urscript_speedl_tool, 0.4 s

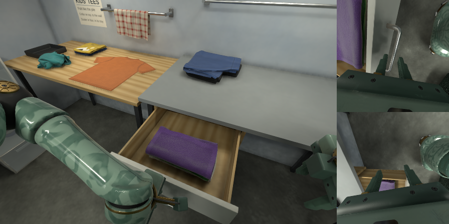R 299 340 156, 4 98 17, -25 17 -95, 60. L -37 480 189, 15 93 34, -38 37 -85, 29. Base. Head 8 40. Camera 1251, 0 64 77, 100 0 0

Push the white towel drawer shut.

speedl(in_tool([0.000, 0.000, 0.000, 0.00, 0.00, 0.00]), a=5) # right
rq_move(116) # right
speedl(in_tool([-0.001, 0.000, 0.068, 0.00, 0.00, 0.00]), a=5) # left
rq_move(189) # left
set_base([0.000, 0.000, 0.000])
set_head([0.00, 0.00])
